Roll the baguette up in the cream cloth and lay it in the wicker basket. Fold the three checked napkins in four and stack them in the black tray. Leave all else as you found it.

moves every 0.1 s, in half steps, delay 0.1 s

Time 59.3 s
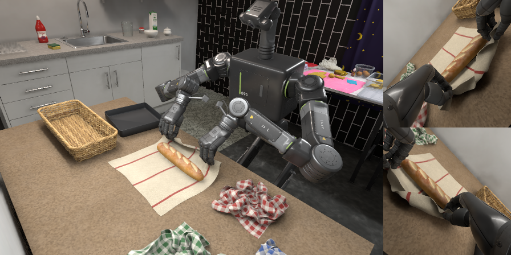C530 R487638471499600499441499420000t516550623i521565625m504560626r488556622l473576609e470622557 L520639434500600499590501545000t513464624i519452625m504453626r488453621l473451610e604616403

Rl500499500
hold
Rl500499500
R498494499l500499500 L498494499
R493488496 L494490495
R488482492l500499500 L490484488
R484480487l500499500 L488482485
R481480484501500498500 L484480483
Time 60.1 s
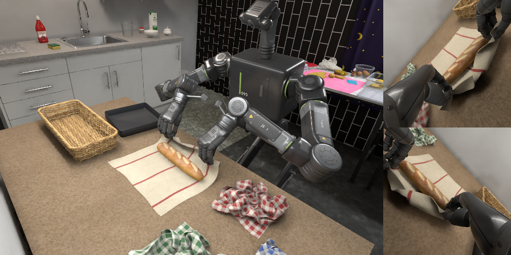C530 R485636470499600499441499420000t516550623i521565625m504560626r488556622l472574609e470621556 L518637432500600499589501545000t513464624i519452625m504453626r488453621l473451610e603615403

R480480483l500499500 L481482481501500498500
R478484482503500499500l500499500 L479486480
R475490483503500499500l500499500 L479490480501500498500
R474494480504500497500l500499500 L480494478502500496500
R474494480504500497500l500499500 L478496477503500495500
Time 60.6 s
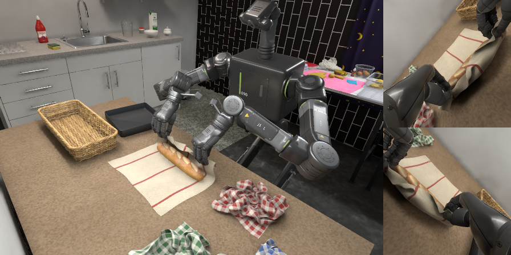C530 R479633465501600501441501419000t516550623i521565625m504560626r488556622l472573609e469618552 L513634427501600500590499545000t513464624i519452625m504453626r488453621l473451610e600613402

R472496479504500497500l500499500 L475496478503500495500
R472496479504500497500l500499500 L475496478503500495500
R472498479505500496500l500499500 L476496476503500495500
R474498480506500496500 L478498477503500495500
R474502480506500496500l500499500 L477502479503500495500
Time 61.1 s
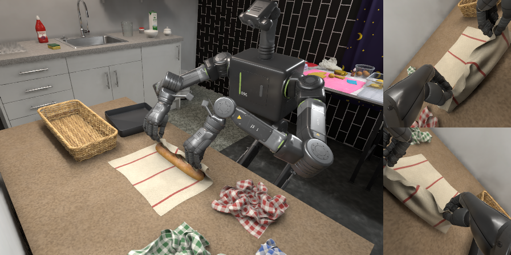C530 R472633460504600505441507420000t516550623i521565625m504560626r488556622l472572609e469616548 L507634421507600503589493544000t513464624i519452625m504453626r488453621l473451610e596611403

R476506481506500496500 L479504480503500495500
R477510484505500496500l501499500 L480506483503500495500
R482510486504502497500l501499500 L483508485503500495500
R488508489504500497500 L488508489e487492503
R492506494503500499500l500499500 L492504494501500498500
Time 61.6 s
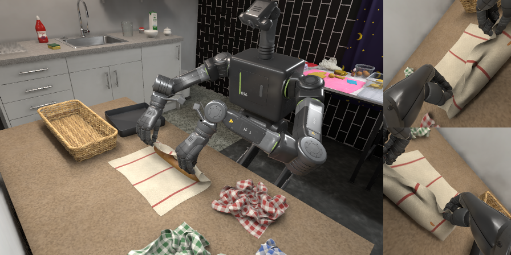C530 R467635456508599510441513420000t516550623i521565625m504560626r488556622l473570609e469615543 L502636417512599506589487544000t513464624i519452625m504453626r488453621l473451610e591610404

R495502497 L497500496
hold
Rl500499500
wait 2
Rl500499500
R500498500 L500498500501500498500
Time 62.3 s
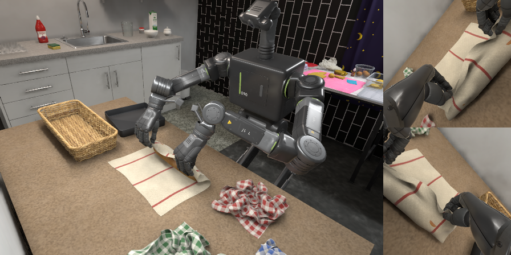C530 R466636455508599511441514420000t516550623i521565625m504560626r488556622l472569609e469615542 L501636416512599506589487544000t513464624i519452625m504453626r488453621l473451610e590609404

R498500499501500498500l500499500 L497500496
R494502495l500499500 L494500495501500498500
R490504493503500499500l500499500 L493504492502500496500
R489506490504500497500l500499500 L492506489
R488508492504500497500l500499500 L491508486500498496500
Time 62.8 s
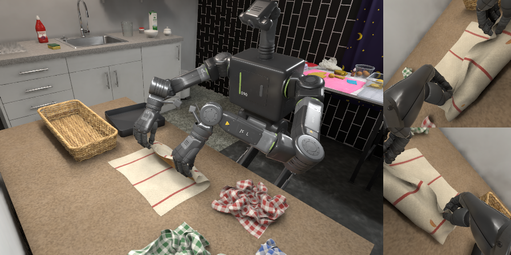C530 R464637454509599512441515421000t516550623i521565625m504560626r488556622l472568609e469614541 L500637415514599508588484544000t513464624i519452625m504453626r488453621l473451610e589609405

R490510493504500497500l500499500 L492508489500498496500
R489510495504500497500l500498500 L491510491500500496500
R491512495504500497500 L493512492502500496500
R493510496503500499500 L496512491502500496500
R495510497503500499500l501498500 L498510495502500496500
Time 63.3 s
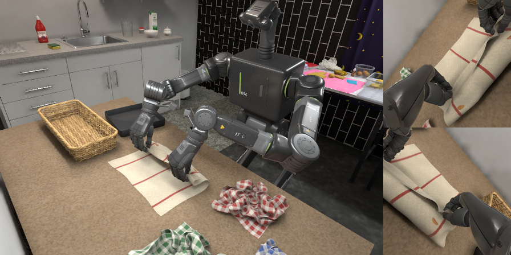C530 R462640452512598515442520421000t516551623i521565625m504560626r488556622l472565609e470614539 L497639412517598509587481544000t513464624i519452625m504453626r488453621l473451610e586608406

R496506500 L499508497
R496504503 L501506498
Rl500499500
L504504500
Rl500499500
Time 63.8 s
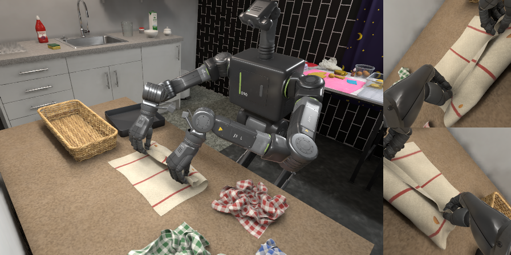C530 R461641451512598516442520421000t516551623i521565625m504560626r488556622l473563609e470614538 L497640411518598509587479544000t513464624i518452625m504452626r488453621l473451610e585608406

hold
Rl500499500
hold
R499500502t500507496i500494498m500496497r500504500l500502500 L503502499t503487495i501506497m500500497r499494501l498495500
R496500500t499486501i500502500m500506499r500512500l500509500 L501502498t502502499i502488501m499489500r499486502l497483501
R494498499t499475501i500508500m500513499r500517500l500510500 L497502496t502515501i502479502m500479500r500476501l499476501
R494498499t498469502i500510501m500514501l500510500 L497500496t501518501i502476500m500476500r500483500l501483500
R496496495500500500500m500509500r500507500l500507500 L495498497m500485499r501492499
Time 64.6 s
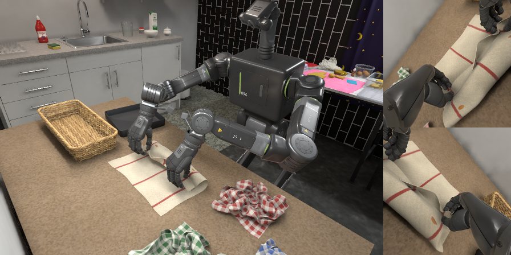C530 R460642451512598517442521421021t516534624i521570625m504569625r488571622l473571609e470614538 L496641410519598509587479544020t515472624i520437626m504437626r487434623l471431611e585609406

R496496495t500490500i500502500m500503500 L495496497500500500500i500493499m500493499r501494499l501494499
R497496496 L495496497m500498500l501495499
R497498496 L497496496
R496498495 L495496497
R496496495 L495496497t500499500
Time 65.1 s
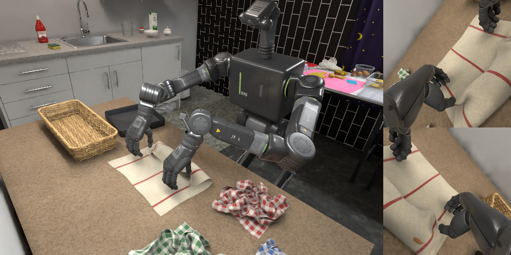C530 R459642450512598517442521421040t515519624i521574625m504575625r488575622l472576609e470614536 L495641409519598509587479544041t515481624i521426625m504425625r488426622l473423609e583608407

R494492495 L493494496
R492490494 L492490494
R487486491 L488484489
R486482488 L486480488
R484472487 L486474488
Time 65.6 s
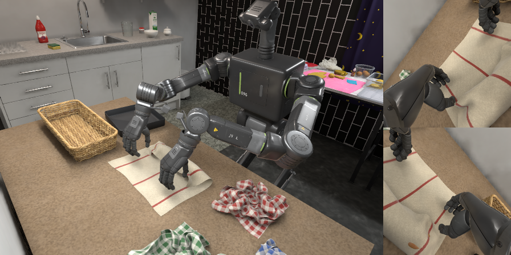C530 R456640448512598517442521421040t515519624i521574625m504575625r488575622l472576609e471612534 L492639407519598510587479544040t515480624i521426625m504425625r488425622l473423609e581607407

R488466489 L487466491
R490458493e495468484 L488458492
R494454495 L494454495
R496452498 L497454496
R500458500 L500458500
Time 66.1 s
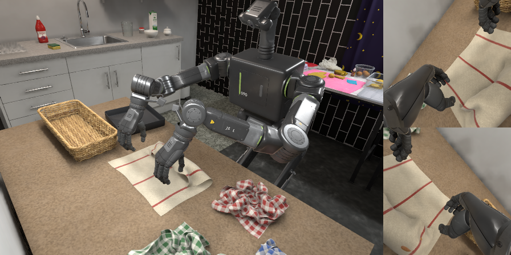C530 R453631445512598517442521421040t515519624i521574625m504575625r488575622l472576609e470606531 L489630405519598510587479544040t515480624i521426625m504425625r488425622l473423609e577602408

R502470501 L502472501
hold
L502496501
hold
hold
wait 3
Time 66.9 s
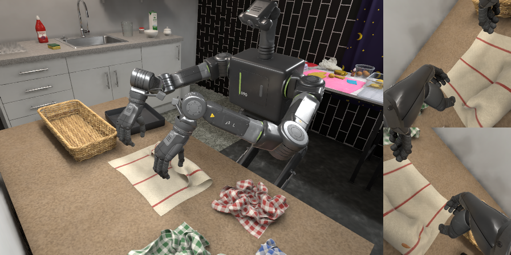C530 R453626445512598517442521421040t515519624i521574625m504575625r488575622l472576609e469603529 L489626405519598509587479544040t515480624i521426625m504425625r488425622l473423609e576599408

R504498502
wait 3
Lt503499501i500497500
Lt525488499i501484500m500490502r499496501
Lt547466488i503455491m500468502r498480501l497492499
Lt548447471i505447481m500444493r497461496l494481496
